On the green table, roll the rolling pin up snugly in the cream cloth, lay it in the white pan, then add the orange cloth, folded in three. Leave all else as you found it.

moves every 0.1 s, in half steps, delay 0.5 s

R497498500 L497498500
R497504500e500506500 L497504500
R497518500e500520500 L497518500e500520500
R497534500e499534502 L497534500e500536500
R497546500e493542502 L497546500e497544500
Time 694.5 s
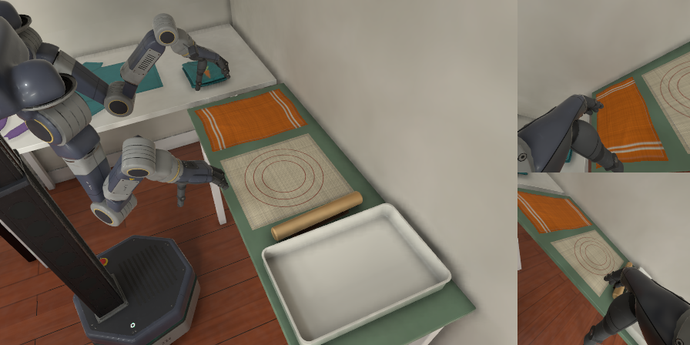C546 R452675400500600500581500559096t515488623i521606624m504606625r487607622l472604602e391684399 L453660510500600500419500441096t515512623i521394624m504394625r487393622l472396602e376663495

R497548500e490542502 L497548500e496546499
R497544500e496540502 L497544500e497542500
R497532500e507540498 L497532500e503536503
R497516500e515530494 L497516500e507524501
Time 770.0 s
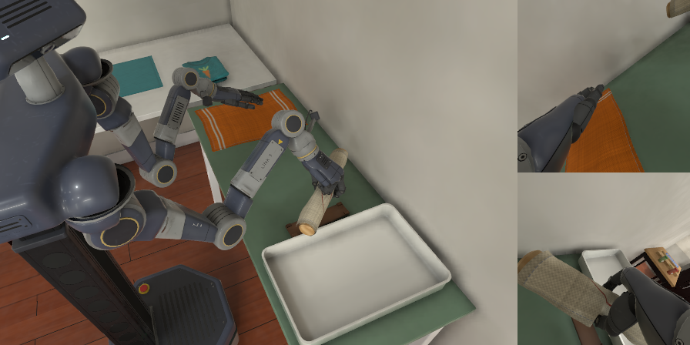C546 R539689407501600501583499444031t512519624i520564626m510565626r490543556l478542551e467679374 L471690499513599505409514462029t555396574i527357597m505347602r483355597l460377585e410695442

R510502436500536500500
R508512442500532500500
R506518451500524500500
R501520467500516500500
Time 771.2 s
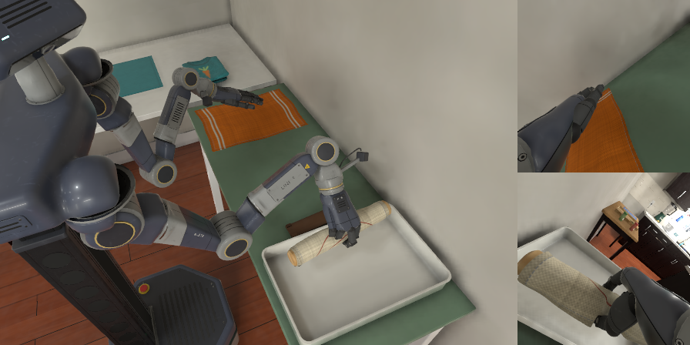C546 R544694376500600500537500407031t512519624i520564626m510565626r490543556l478542551e472678368 L471690499513599505409514462029t555396574i527357597m505347602r483355597l460377585e410696442

R502504491
R505512481
R509522469
R512530463
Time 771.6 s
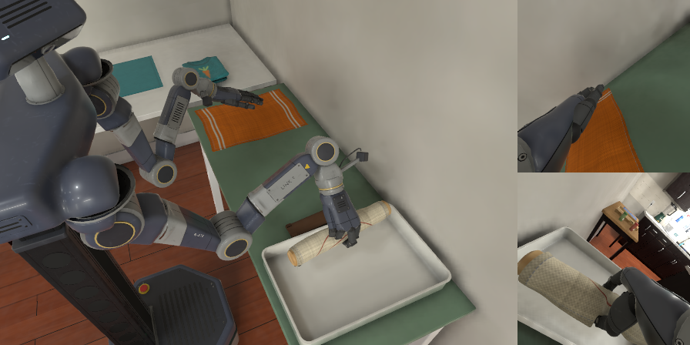C546 R544695376500600500537500407031t512519624i520564626m510565626r490543556l478542551e472679368 L471690499513599505409514462029t555396574i527357597m505347602r483355597l460377585e410696442

R510536465
R507540472
R503542484500500500500
R499542494
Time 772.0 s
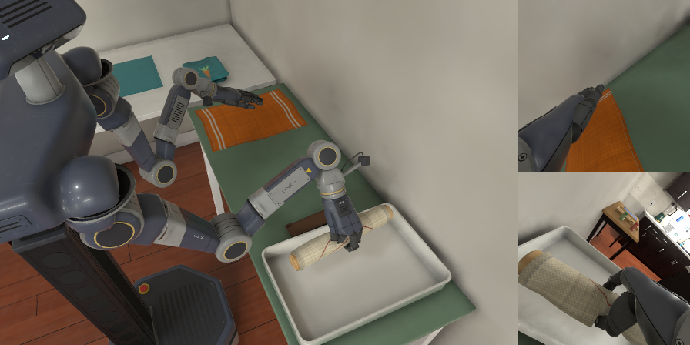C546 R545697373500600500538500407031t512519624i520564626m510565626r490543556l478542551e471679366 L471690499513599505409514462029t555396574i527357597m505347602r483355597l460377585e410696442

R498540499
R498538499
R497530500
R499520502
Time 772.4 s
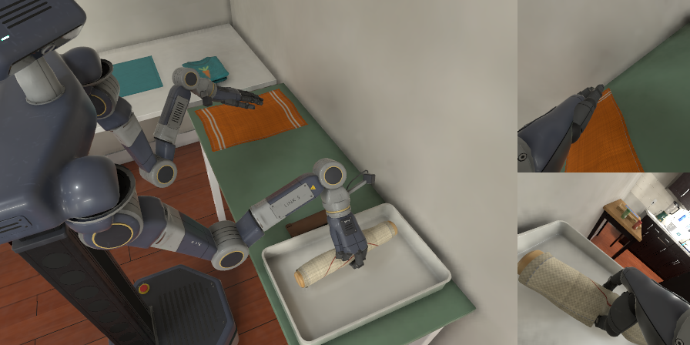C546 R548706366500600500538500407031t512519624i520564626m510565626r490543556l478542551e470682363 L471690499513599505409514462029t555396574i527357597m505347602r483355597l460377585e410696442

R497512500
R498504499
hold
hold
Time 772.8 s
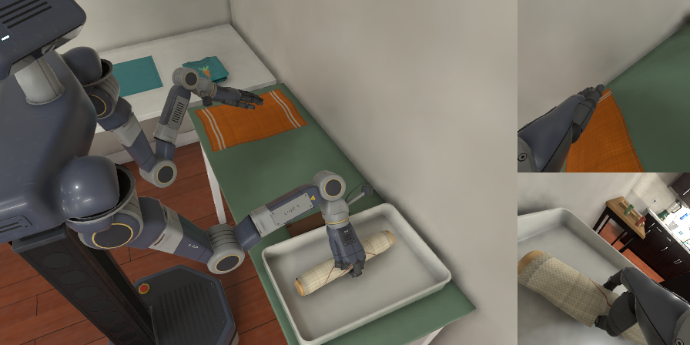C546 R548715366500600500538500407031t512519624i520564626m510565626r490543556l478542551e467684362 L471690499513599505409514462029t555396574i527357597m505347602r483355597l460377585e410696442

R498498499500500500500
hold
hold
hold
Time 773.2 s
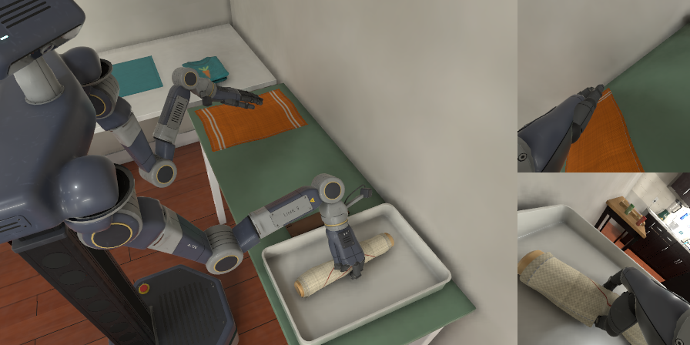C546 R548717366501600500538500407031t512519624i520564626m509565626r490543556l478542551e467684362 L471690499513599505409514462029t555396574i527357597m505347602r483355597l460377585e410695442

R498496499
hold
hold
hold
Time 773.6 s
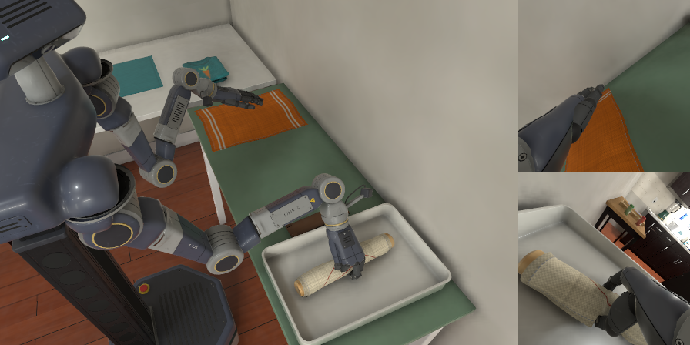C546 R548717366501600499537499407031t512519624i520564626m509565626r490543556l478542551e467684362 L471691499513599505409514462029t555396574i527357597m505347602r483355597l460377585e410696442

R497498500t508545483i500474490
Rt507540487i501478492m496481491r500500501l500500501
Rt505519497i503496498m497496497r500499504l501499504
Rt503497501i503514500m499513499r500498508l501498507
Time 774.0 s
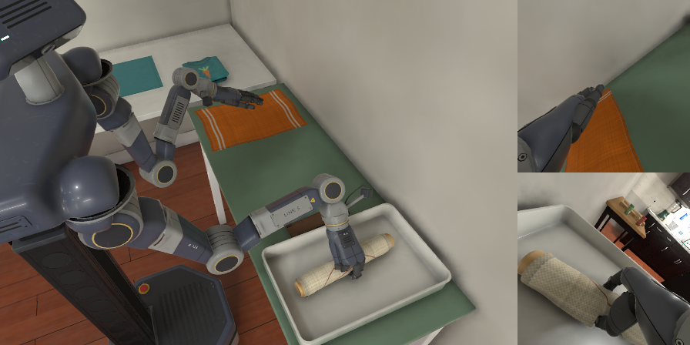C546 R548717366500600500537499407031t512519624i520564626m509565626r490543556l478542551e467684362 L471690499513599505409514462029t555396574i527357597m505347602r483355597l460377585e410696442

Rt503491501i501519500m499518499r500498505l500498504
R498498499t502488500i501519499m498517499r500499504
Rt501492500i501510499m498509500r500500502l500500502
Rt500498500i500502500m499502500r500500502
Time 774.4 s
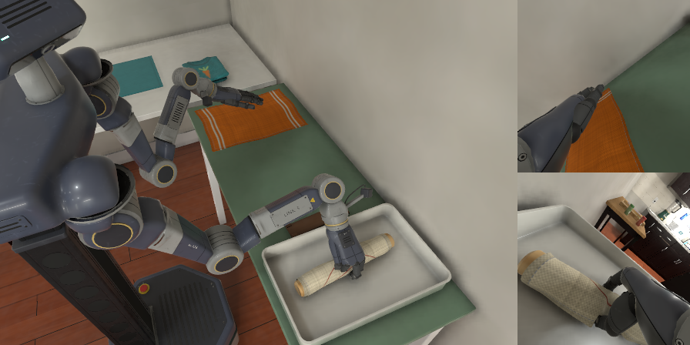C546 R548717366501600500538499407031t512519624i521564626m509565626r490543556l478542552e467684362 L471690499513599505409514462029t555396574i527357597m505347602r483355597l460377585e410696442

Ri500498500m500499500r500500502
R498496499r500500502
R497492500m500499500l501499501
R497476500
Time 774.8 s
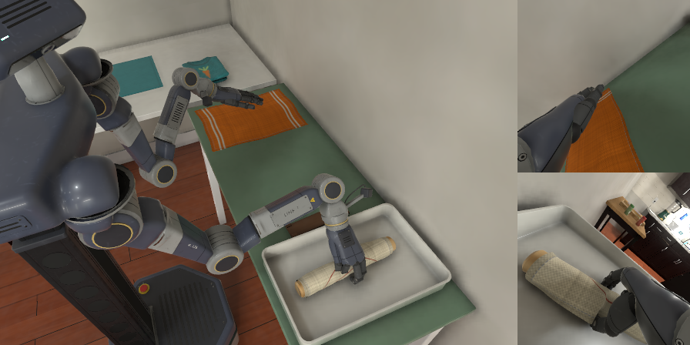C546 R548717366500600500538500407059t515511625i523584626m507584625r490540563l478539557e467684362 L471690499513599505409514462029t555396574i527357597m505347602r483355597l460377585e410696442

R497460500
R498450499502500501500
R498444499
R498446499
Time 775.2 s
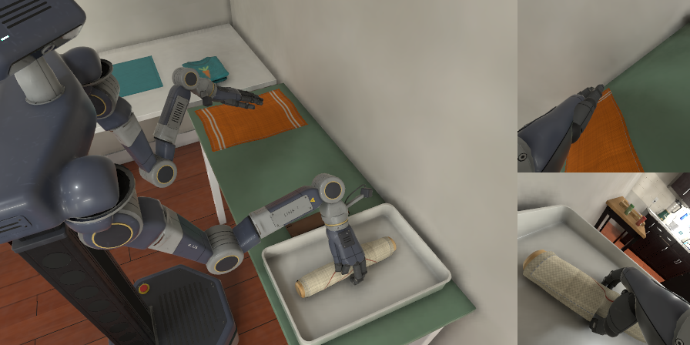C546 R548717366500600500537500407059t515510625i524584625m506584625r490540565l478540559e467684362 L471690499513599505409514462029t555396574i527357597m505347602r483355597l460377585e410696442

R498448499
R498460499
R498472499
R498484499
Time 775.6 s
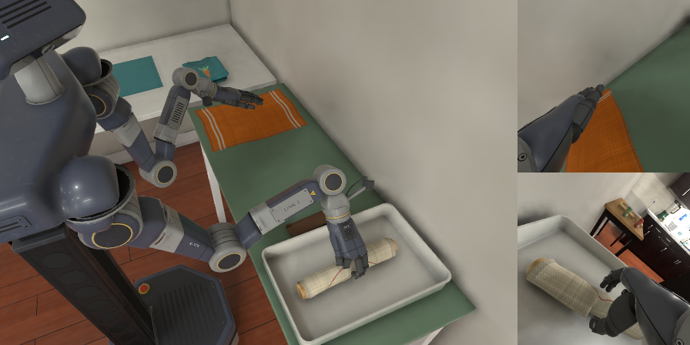C546 R548708366500600500538500407059t515510625i524583625m506584625r490540566l479539560e468683362 L471690499513599505409514462029t555396574i527357597m505347602r483355597l460377585e410696442

hold
hold
hold
hold
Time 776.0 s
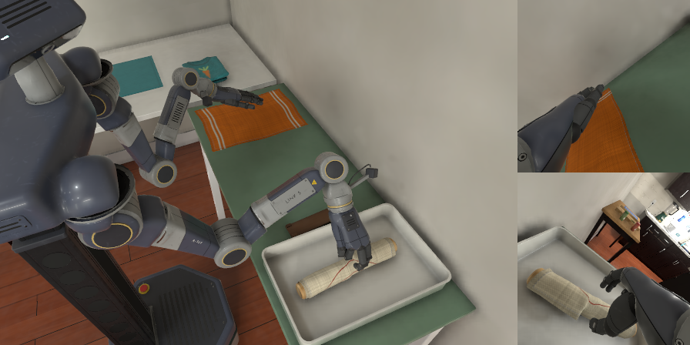C546 R548698366500600500538500407059t515510625i524583625m506584625r490540566l479539560e472680363 L471690499513599505409514462029t555396574i527357597m505347602r483355597l460377585e410696442

hold
R497498500
hold
R497498500
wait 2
R498506499t500494500i500506500m500506500
R498514496500498500500t500489500i500511500m500511500
R498524496500496500500
R499530494
R499534494500498500500
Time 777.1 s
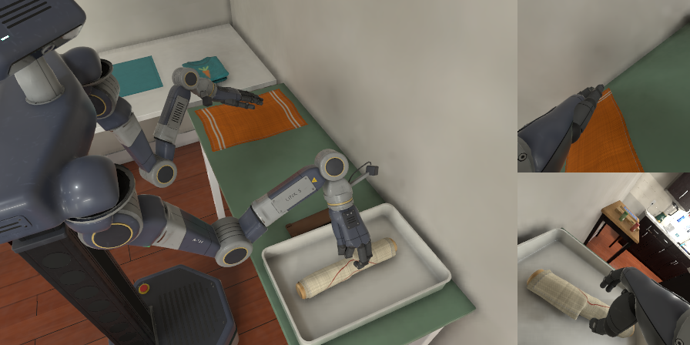C546 R548697366500600500538500407059t515510625i524583625m506584625r490540566l479539560e472679364 L471690499513599505409514462029t555396574i527357597m505347602r483355597l460377585e410696442

R499536494500496500500
R498536496
R498534499
R498532499
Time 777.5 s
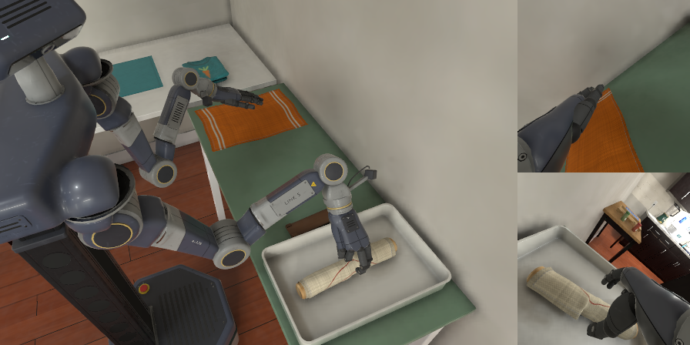C546 R548701365500600500539500408079t515500625i524594625m506594625r490540566l479539560e471681363 L471690499513599505409514462029t555396574i527357597m505347602r483355597l460377585e410696442

R498528499
R498518499
R497512500
hold
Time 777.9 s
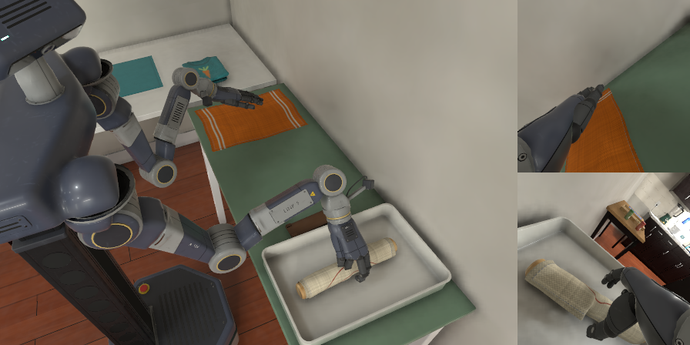C546 R548709365499600500541500409080t515499625i524594625m506594625r490540566l479539560e468683362 L471690499513599505409514462029t555396574i527357597m505347602r483355597l460377585e410696442

R498500499
hold
hold
hold
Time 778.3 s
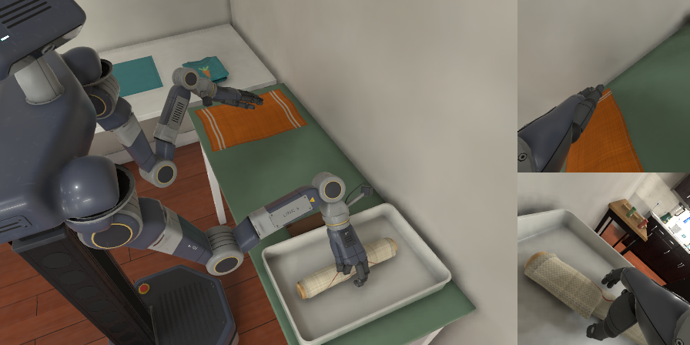C546 R548714365500600500541500409080t515499625i524594625m506594625r490540566l479539560e467684361 L471690499513599505409514462029t555396574i527357597m505347602r483355597l460377585e410696442

Rt500503500i500496500m500496500
Rt500504500i500495500m500495500
Ri500495500m500495500
Rt500503500i500495500m500495500
Rt500503500i500495500m500495500
Rt500503500i500495500m500495500
Rt500503500i500495500m500495500
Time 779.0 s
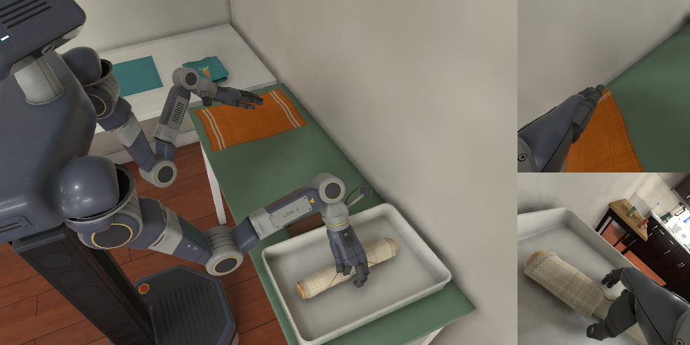C546 R548715364500600500541500409079t515500625i524593625m506594625r490540566l479539560e466685361 L471690499513599505409514462029t555396574i527357597m505347602r483355597l460377585e410696442

Rt500504500i500495500m500495500
Ri500495500m500495500
Rt500504500i500495500m500495500
Rt500504500i500495500m500495500
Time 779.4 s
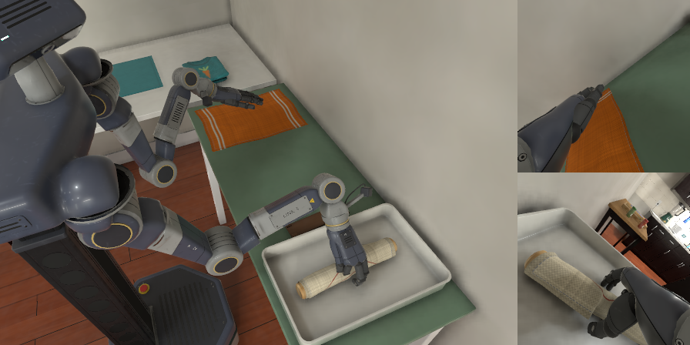C546 R548715365500600500541500409068t515504625i524586625m506587625r490540566l479539560e466685361 L471690499513599505409514462029t555396574i527357597m505347602r483355597l460377585e410696442

Rt500504500i500495500m500495500
Rt500504500i500495500m500495500
Rt500504500i500495500m500495500
Rt500505500i500495500m500495500
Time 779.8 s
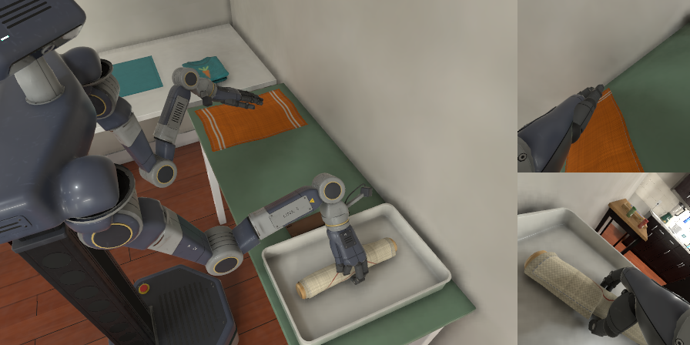C546 R548715365500600500541500409058t515508625i524580625m506581625r490540566l479539560e466685361 L471690499513599505409514462029t555396574i527357597m505347602r483355597l460377585e410696442

Rt500505500i500495500m500495500
Rt500505500i500495500m500494500
Rt500506500i500494500
Rt500502499i500493499m500493499
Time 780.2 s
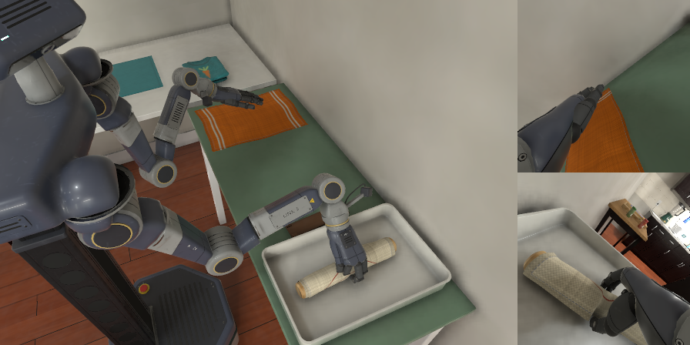C546 R548715364500600500541500409047t515513625i524574625m506575625r490540566l479539560e466685361 L471690499513599505409514462029t555396574i527357597m505347602r483355597l460377585e410696442

Ri500492499m500498499
Rt500507499i499496499m500496498
Rt501514499i499495499m500495498r500500498l500501498
Rt501520498i499492498m500493498r500500497l500500497
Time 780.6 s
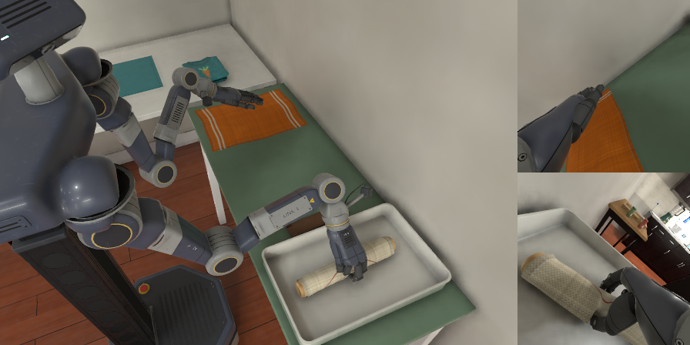C546 R548715364500600500541500409042t515514625i524571626m506571626r490540566l479539560e466685361 L471690499513599505409514462029t555396574i527357597m505347602r483355597l460377585e410695442

Rt501520498m500492498l501500497
Rr500500497l501500497
R498500499r500500497
Rt501520497m499492497l500500498
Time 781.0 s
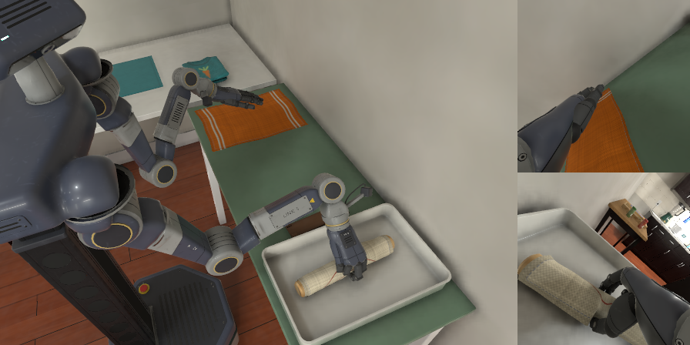C546 R548715364500600500541500409042t515512624i524568626m506569625r490540566l479539560e466685361 L471690499513599505409514462029t555396574i527357597m505347602r483355597l460377585e410696442

Rr500500497l500500498
Rl500500498
Rr500501497l500501498
R497498500l500501498
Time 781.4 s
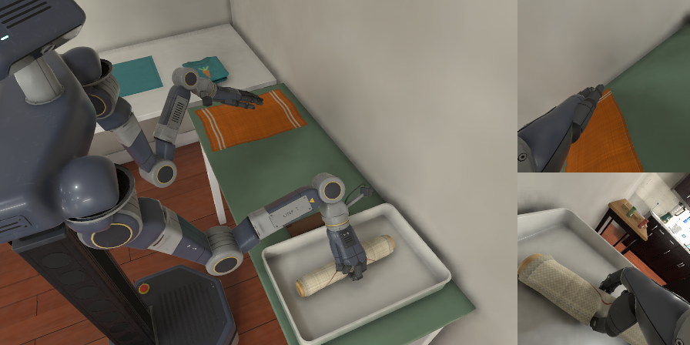C546 R548715365500600500541500409041t515512625i524568626m507569626r490540562l479539556e466685361 L471690499513599505409514462029t555396574i527357597m505347602r483355597l460377585e410695442

R496496502
R495494509r499501499l500501499
R492492517
R488492524500502497500m500491497r500501499l500501499
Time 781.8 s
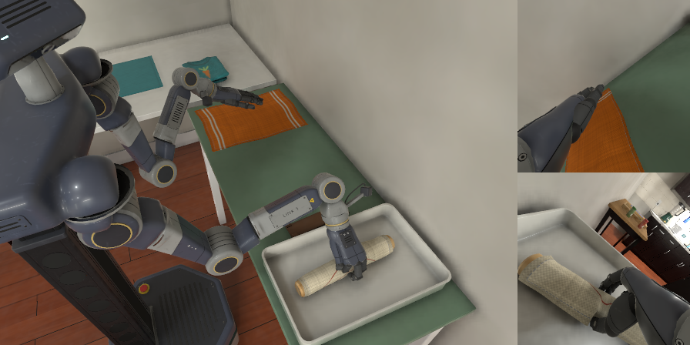C546 R548715365500600500541500409041t515512625i524568626m506569626r490540559l479539553e466685361 L471690499513599505409514462029t555396574i527357597m505347602r483355597l460377585e410695442

R486494530500504497500r500501499
R485496532500504500500
R486496530502504501500r500501499
R490498522
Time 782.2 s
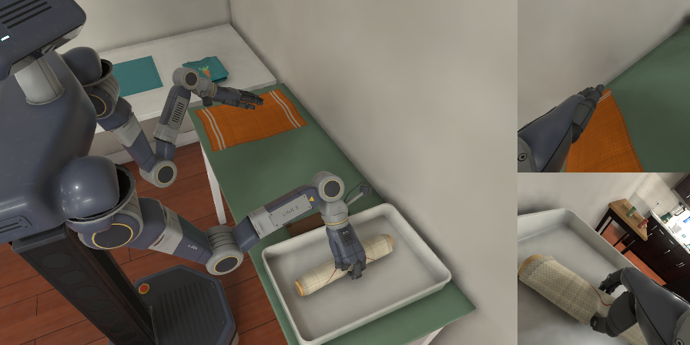C546 R548714366499600500541500409041t515513624i524568626m506569626r490541557l478541551e466685361 L471690499513599505409514462029t555396574i527357597m505347602r483355597l460377585e410696442

R493502518500502500500
R494502511
R496504505
hold
